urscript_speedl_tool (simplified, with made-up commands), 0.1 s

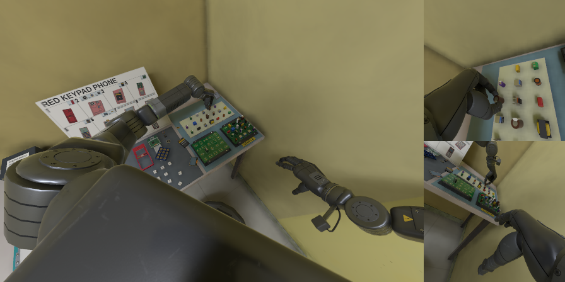R 278 519 166, -12 95 27, -37 -30 88, 96, tips 15 -12 123, 21 106 124, 4 106 125, -13 107 122, -28 104 102. L -18 580 602, 0 100 0, -44 0 -90, 4, tips 15 -32 124, 16 -59 125, 7 -44 69, -10 -40 61, -21 -40 55. Base. Head 26 57. Camera 1424, 0 85 53, 100 0 0

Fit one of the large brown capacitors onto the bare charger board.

right: speedl(in_tool([0.000, 0.000, 0.000, 0.00, 0.00, 0.00]), a=5)
right: rq_move(0)
right: set_thumb([0.000, 0.000, 0.000])
right: set_index([0.000, 0.000, 0.000])
right: set_middle([0.000, 0.000, 0.000])
right: set_ring([0.000, 0.000, 0.000])
right: set_little([0.000, 0.000, 0.000])
left: speedl(in_tool([0.026, 0.046, -0.115, 0.00, 0.00, 0.00]), a=5)
left: rq_move(254)
left: set_thumb([0.000, 0.000, 0.000])
left: set_index([0.000, 0.000, 0.000])
left: set_middle([0.000, 0.000, -0.010])
left: set_ring([0.000, -0.010, -0.011])
left: set_little([-0.005, 0.002, -0.015])
set_base([0.000, 0.000, 0.00])
set_head([0.00, 0.00])
